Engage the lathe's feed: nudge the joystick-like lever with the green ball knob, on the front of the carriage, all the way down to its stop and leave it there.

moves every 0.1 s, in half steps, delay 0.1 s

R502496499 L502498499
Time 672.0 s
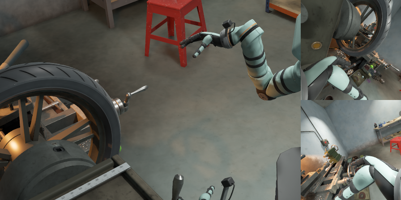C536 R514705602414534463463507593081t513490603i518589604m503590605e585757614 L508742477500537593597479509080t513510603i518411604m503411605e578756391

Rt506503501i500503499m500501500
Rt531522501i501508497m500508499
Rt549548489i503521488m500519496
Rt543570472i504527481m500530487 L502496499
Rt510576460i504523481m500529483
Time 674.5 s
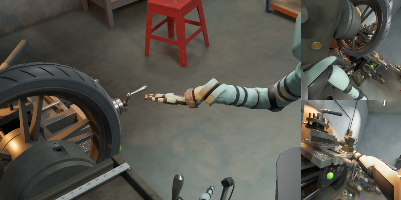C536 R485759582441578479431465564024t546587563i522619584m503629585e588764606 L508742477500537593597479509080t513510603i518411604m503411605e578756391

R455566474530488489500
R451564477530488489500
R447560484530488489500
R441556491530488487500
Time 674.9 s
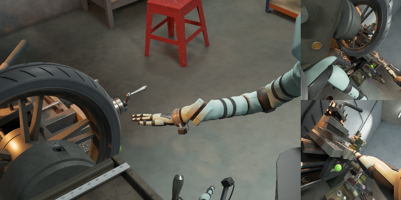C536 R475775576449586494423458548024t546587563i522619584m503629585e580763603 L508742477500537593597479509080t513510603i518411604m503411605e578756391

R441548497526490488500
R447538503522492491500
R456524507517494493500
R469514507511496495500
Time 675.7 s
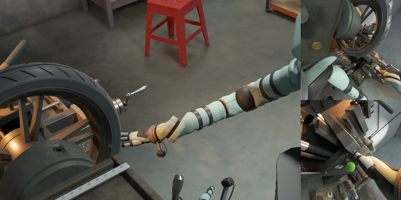C536 R457790577460591513414457527024t546587563i522618585m503629585e563754597 L508742477500537593597479509080t513510603i518411604m503411605e578755391

Ri500501499
hold
Ri500501499
R502494501i500501498
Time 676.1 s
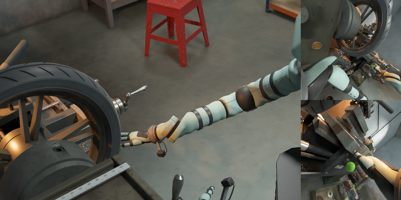C536 R457790577459591513414457527024t546587563i522618585m503629585e563755597 L508742477500537593597479509080t513510603i518411604m503411605e578756391

hold
hold
R502500499i500500499
R504514499i501504496
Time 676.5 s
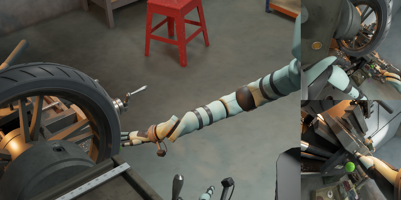C536 R457790577459591513414457527023t546587563i522617586m503629585e563755597 L508742477500537593597479509080t513510603i518411604m503411605e578756391

R504528499
R501532498
R502528499
R502524501i500500499
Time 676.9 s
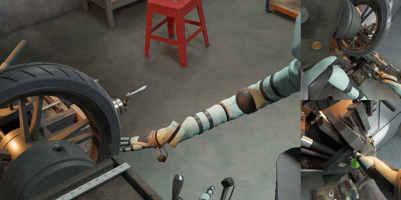C536 R457796577460591513414458527025t546587563i522620583m503629585e563756595 L508742477500537593597479509080t513510603i518411604m503411605e578756391

R504524499i500501499
R506528498i499497503
R506534498i499497503
R505538496i499497503m501496504
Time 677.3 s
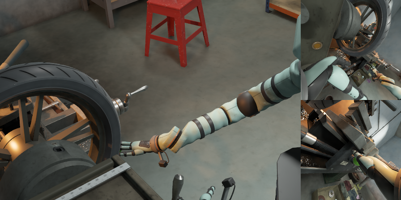C536 R458801576458590513414456527028t546587563i523623578m503633581e564758593 L509742477500537593597479509080t513510603i518411604m503411605e578756391

R504542499i499497503m501495506
R502540501i498497503
R503536503i498498502m501497503
R502532506i498498502
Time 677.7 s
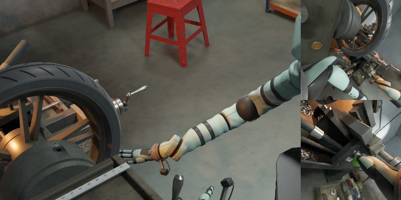C536 R458811575459590513414457527025t546587563i524620581m504629585e563760588 L508742477500537593597479509080t513510603i518411604m503411605e578756391

R498530507i498498502m501498503
R496522507i498499502m500499501
R498514507i500500501m499501499
R500510506
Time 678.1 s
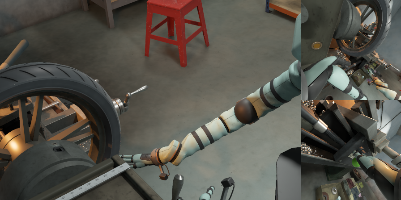C536 R457816576459590513414457527025t546587563i522620582m504629586e562759585 L508742477500537593597479509080t513510603i518411604m503411605e578756391

R500508506i501500500
R499506504
hold
Ri499499502
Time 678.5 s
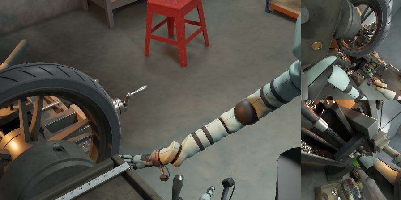C536 R457817577458590513414456527027t546587563i523622580m504631583e561759584 L509742477500537593597479509080t513510603i518411604m503411605e578756391

hold
R501498502
R504484501i498499501m500497504e499492517
R515466500i498498502m500497505
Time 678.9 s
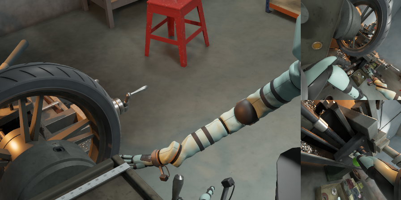C536 R457817577458590513414456527026t546587563i523621581m503630584e561759584 L508742477500537593597479509080t513510603i518411604m503411605e578756391

R541452490i499500499
R569448479i501501499m501500500
R586458474
R590476473i501502497e568530524
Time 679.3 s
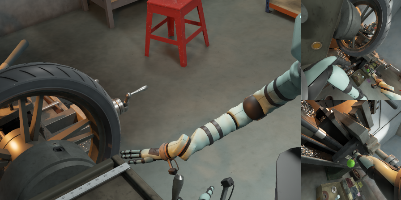C536 R468807574459590513414457527024t546587563i522619583m504628587e570762593 L508742477500537593597479509080t513510603i518411604m503411605e578756391

R577488477m500501499e554522513
R557494481i500502498e539516505
R531498491i500502498
hold
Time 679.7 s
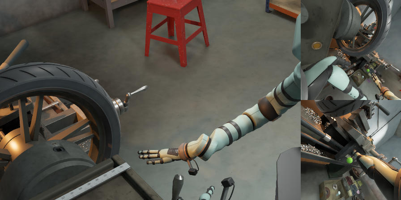C536 R483805569459590513414457527025t546587563i522620583m504629585e583768597 L508742477500537593597479509080t513510603i518411604m503411605e578755391

Ri500502498
hold
hold
hold
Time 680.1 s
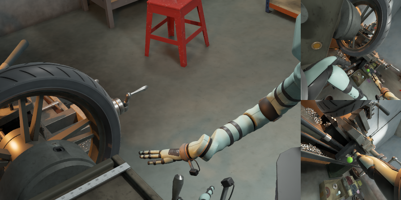C536 R483805569459591513414458527026t546587563i522621581m504629586e584768597 L508742477500537593597479509080t513510603i518411604m503411605e578755391

hold
hold
hold
hold
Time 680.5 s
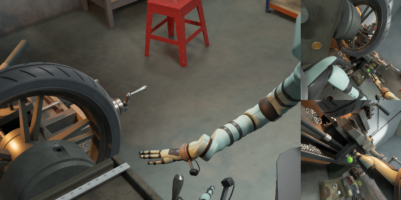C536 R483805569459591513414457527026t546587563i522621581m504629586e584768597 L508742477500537593597479509080t513510603i518411604m503411605e578755391

done
